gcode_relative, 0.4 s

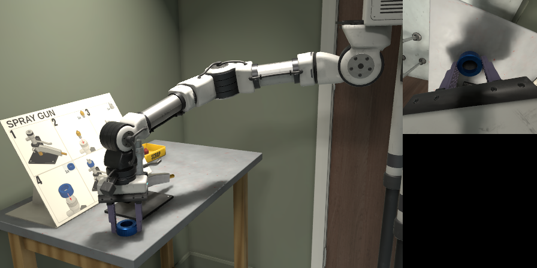R 749 352 817, 0 0 -100, 93 38 0, 49. Base. Camera 273 1129 1284, 32 -91 -26, -94 -33 -3

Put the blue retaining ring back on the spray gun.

G91 G1 X0.8 Y-2.1 Z59.5 A0.0 B-0.1 C14.1 S38.8
